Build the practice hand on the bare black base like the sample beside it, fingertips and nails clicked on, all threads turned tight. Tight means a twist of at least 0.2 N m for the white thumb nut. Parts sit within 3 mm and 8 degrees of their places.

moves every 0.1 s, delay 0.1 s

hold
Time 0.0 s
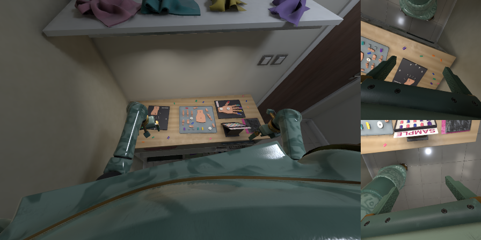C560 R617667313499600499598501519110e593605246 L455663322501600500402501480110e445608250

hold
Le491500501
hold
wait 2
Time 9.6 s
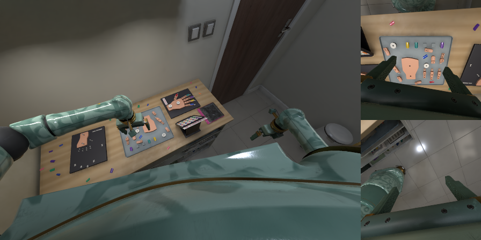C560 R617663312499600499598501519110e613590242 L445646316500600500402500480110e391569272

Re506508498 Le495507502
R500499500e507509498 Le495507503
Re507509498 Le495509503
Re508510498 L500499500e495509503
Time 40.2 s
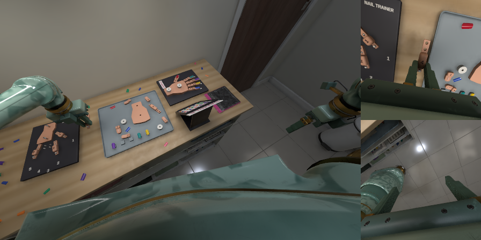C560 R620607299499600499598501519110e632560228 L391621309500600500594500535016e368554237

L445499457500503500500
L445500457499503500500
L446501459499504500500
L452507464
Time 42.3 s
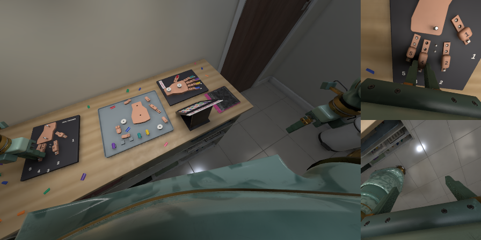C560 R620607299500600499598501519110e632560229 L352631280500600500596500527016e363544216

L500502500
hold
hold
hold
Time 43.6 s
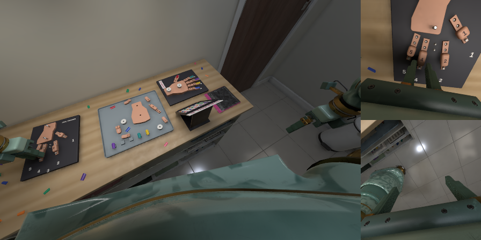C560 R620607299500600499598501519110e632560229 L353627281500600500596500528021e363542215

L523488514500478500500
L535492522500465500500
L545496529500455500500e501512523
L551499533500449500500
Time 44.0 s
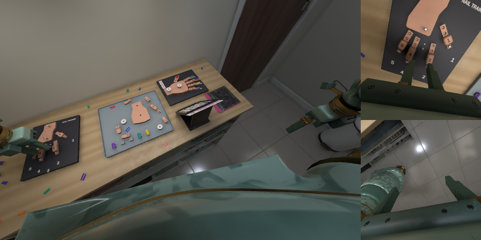C560 R620607299500600499598501519110e632560229 L361623286500600500583500555028e363544217

L554499535501446500500
L555500535501445500500
L554500535501445500500
L554500535500445500500
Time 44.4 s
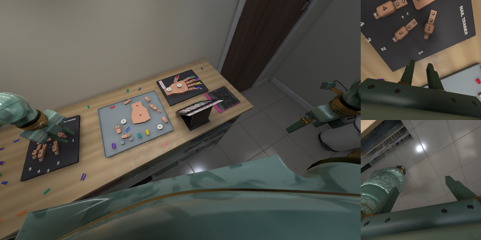C560 R620607299500600499598501519110e632560229 L384622300500600500522500598028e366551232

L554500535500445499500
L554500534501445500500
L554500534501445500500
L555500535501445500500
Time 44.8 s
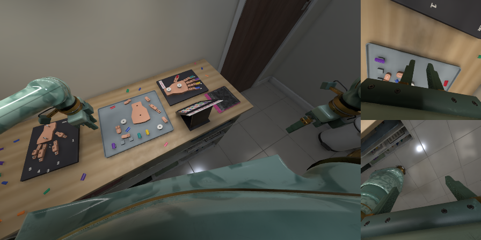C560 R620607299500600499598501519110e632560228 L407622315500600500445500584028e373557251

L554500535501445500500
L554499534501445500500
L554499534501445499500
L554500534501445499500
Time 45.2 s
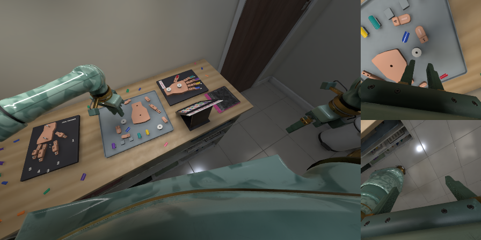C560 R620607299500600499598501519110e632560228 L434622331499600500400499509028e393559276

L553501534501446499500
L548505531501451500500
L540512526501459500500
L528515518501471500500
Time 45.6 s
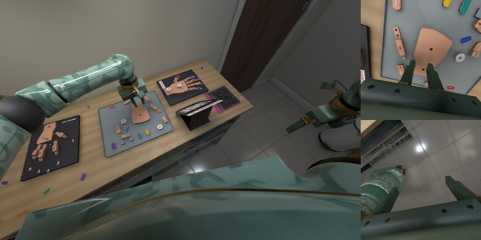C561 R620607299500600499598501519110e632560228 L455624345499600499421499439028e414558289

L515512510501483499500
L506508504501492499500
hold
hold
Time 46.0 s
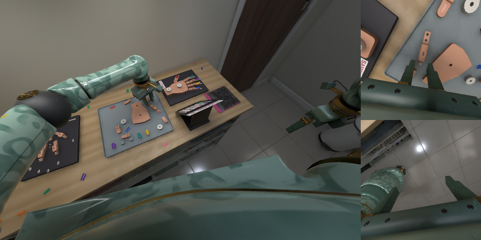C560 R620607299500600499598501519110e632560228 L461628349500600500436500423028e420560290

hold
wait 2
L499500500
hold
hold
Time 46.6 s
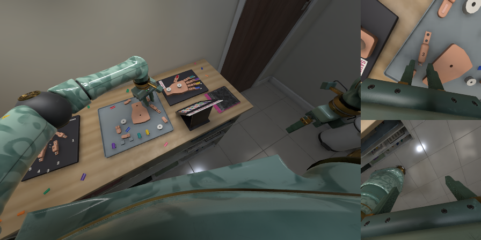C560 R620607299500600499598501519110e632560228 L461629349500600500436500423028e420560290

L500500499
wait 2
L500502499
L500505499500499500500
L500506499
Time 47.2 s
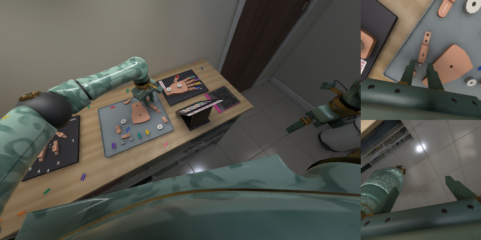C560 R620607299500600499598501519110e632560228 L461630348500600500437500423028e420561290

L500506500
L500507500
L500507499
L500505499
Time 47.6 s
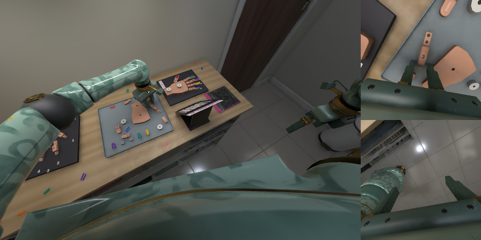C560 R620607299500600499598501519110e632560228 L461632348500600500437500422028e421562290

L500503500500500500472
hold
hold
hold
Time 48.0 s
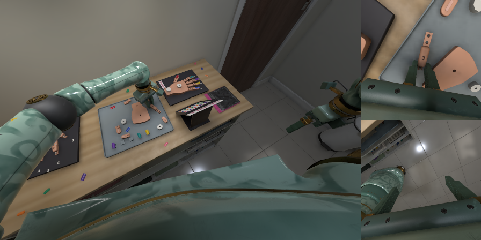C560 R620607299500600499598501519110e632560228 L461634348500600500437500422017e421563290

L500498499
L500489499
L499478500
L497476498500503500500
L493479494500508500500
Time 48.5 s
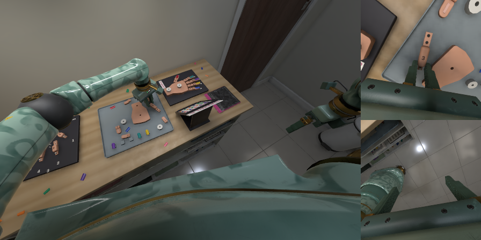C560 R620607299500600499598501519110e632560228 L461629348500600500437500422017e420561290

L482483486500519500500
L468485478500532500500
L456491469499545500500
L449497463499553500500
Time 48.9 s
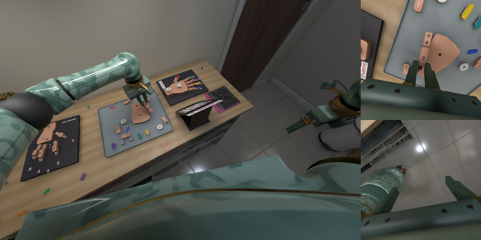C561 R620607299499600499598501519110e632560228 L454622343500600501418501442017e408558286

L445500460499557500500
L444500460499558501500
L444500460498558501500
L444500460498558501500
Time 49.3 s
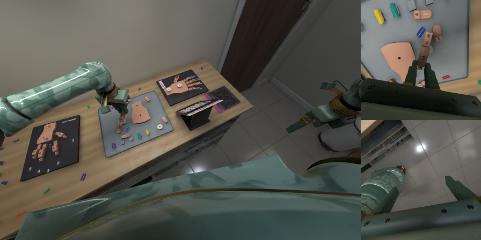C560 R620607299499600499598501519110e632560228 L431621328500600501402500519017e386559270

L444500460499558500500
L444500460499558500500
L444500460499558501500
L444500460499558501500
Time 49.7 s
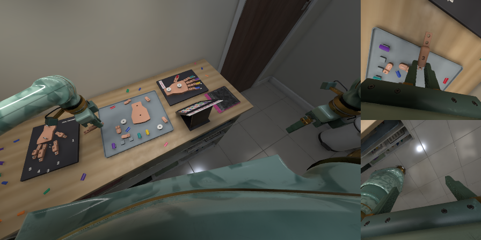C560 R620607299499600499598501519110e632560228 L405621309501600500459500591017e369555242

L445500460499558500500
L445500460500558500500
L445500461500558500500
L447500462499556500500
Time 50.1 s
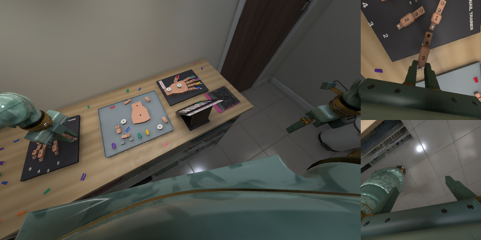C560 R620607299499600499598501519110e632560228 L381621292500600500541500591017e364546222

L453506467499550500500
L462511473500541500500
L476511482500527501500
L488507491500514501500
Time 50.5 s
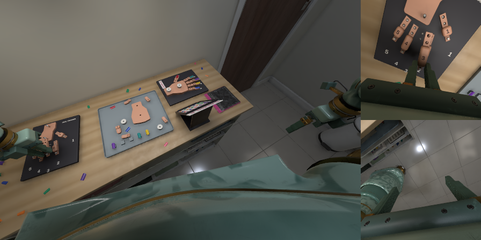C560 R620607299499600499598501519110e632560229 L364624281501600500586500551017e363540214

L495504497
L498503499
L500502500500501500500
L501500500
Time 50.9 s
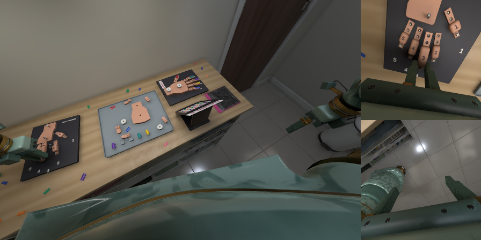C560 R620607299500600499598501519110e632560228 L360626278500600500592500540017e363540213

hold
hold
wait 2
L500503500
L500506501500501500500
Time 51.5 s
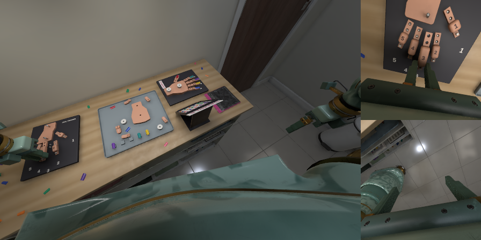C560 R620607299500600499598501519110e632560229 L360626279500600500592500539017e363540213

L500507501
L500507500
L500507500
L500506500
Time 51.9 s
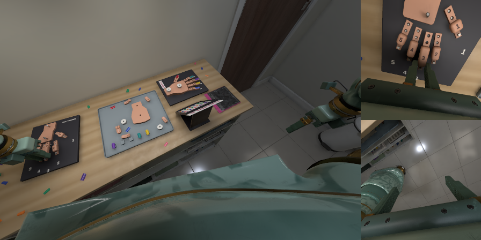C560 R620607299500600499598501519110e632560228 L360629279500600500592500538017e363541214

L500504500
L500503500
L500503500
hold
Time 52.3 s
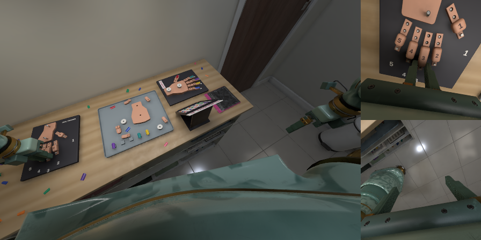C560 R620607299500600499598501519110e632560229 L360631279500600500592500538017e363542214

hold
L500500500
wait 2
L500500500500500499510
L500500500500500499504
L500496500500500500500
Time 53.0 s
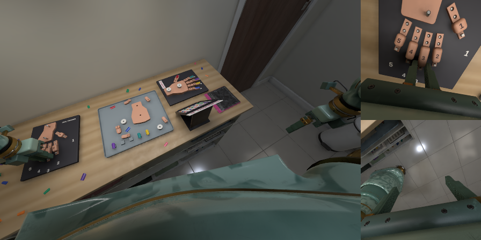C560 R620607299500600499598501519110e632560229 L360632279500600500592500538019e363543215

L500488499
L501483500500499500500
L504482503500496500500
L512485511500487500540
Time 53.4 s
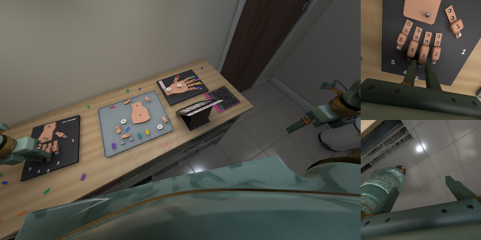C560 R620607299500600499598501519110e632560229 L361627279500600500592500539021e363540213

L523489520500474500540
L534493530500462500534
L543497538500451500500e502519533
L549499543500445500500e505521541
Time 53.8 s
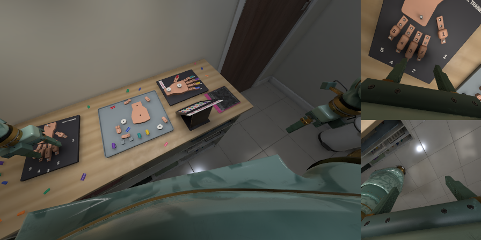C560 R620607299500600499598501519110e632560229 L372622289501600500567500574063e364546222

L551499545501443501500
L551500544500442501500
L551500544500442500500
L551500544501442500500
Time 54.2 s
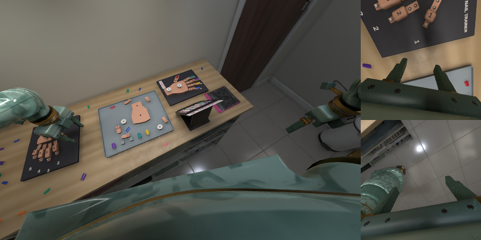C560 R620607299500600499598501519110e632560229 L391622305500600500501500600063e367553238

L551500544501442500500
L550500544501442500500
L550499544501442500500
L551500544501442500500
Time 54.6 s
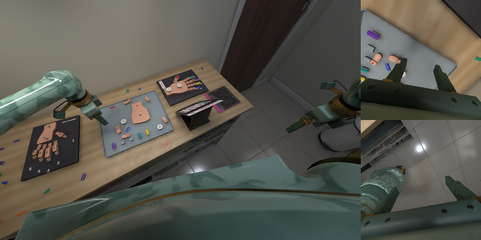C560 R620607299500600499598501519110e632560229 L415623326500600499419500559063e383559266

L550500543501443500500
L546504540501447500500
L540511534501455500500
L529515524501467499500
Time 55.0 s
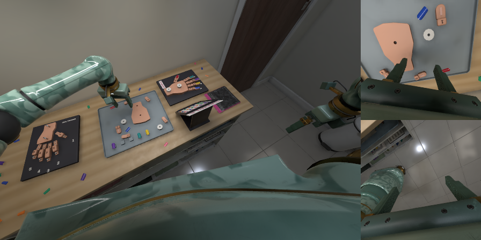C560 R620607299500600499598501519110e632560228 L434623342499600499400499491063e397559280

L515512514502480499500
L505508506501491500500
L501504501
hold
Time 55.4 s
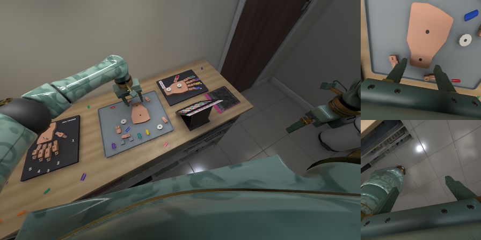C560 R620607299500600499598501519110e632560229 L443628349500600499409500459063e409561286

hold
hold
L499504500
L500507500
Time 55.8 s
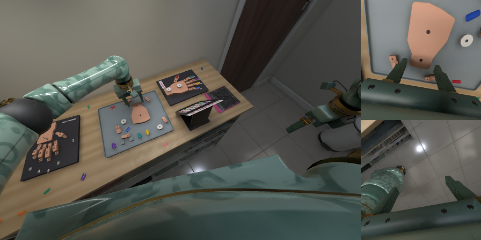C560 R620607299500600499598501519110e632560229 L442628349500600500409500459063e409561286

L500509499
L500509499
L500509500
L500508500
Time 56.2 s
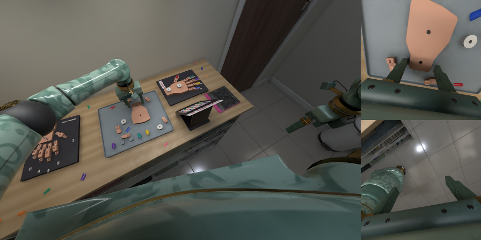C560 R620607299500600499598501519110e632560228 L442632349500600500409500459063e410562285

L500505500
L500503499501499500460
L500501499501499500460
L500501499500500500460
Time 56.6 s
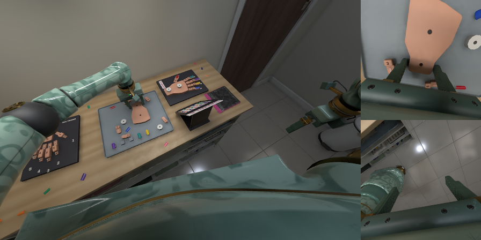C560 R620607299500600499598501519110e632560228 L442634349500600500409500459053e410564285

L500501500500500500490
L500499500500500500490
L500489500500500500490
L500478500
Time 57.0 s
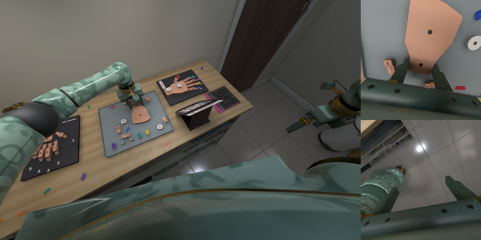C560 R620607299500600499598501519110e632560228 L442634349500600500409500459053e410563285

L497476498
L491479497
L479483493
L466484489500501499500
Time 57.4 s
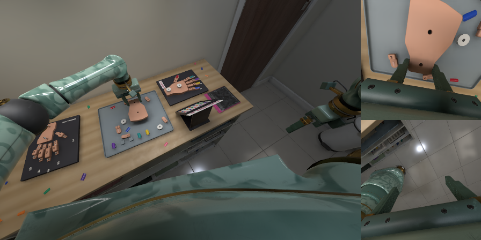C560 R620607299500600499598501519110e632560229 L441626348500600500409500459053e406560285

L452490483
L442496480499501500500e463493473
L438500479499501500500e465494471
L437499479
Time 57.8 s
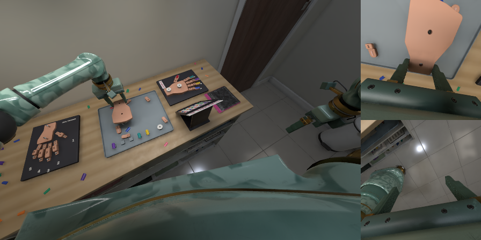C560 R620607299499600499598501519110e632560229 L422622342500600501408500460053e392557276

L437500478500501500500
L437499478
L437500478499501501500
L437499479499502501500
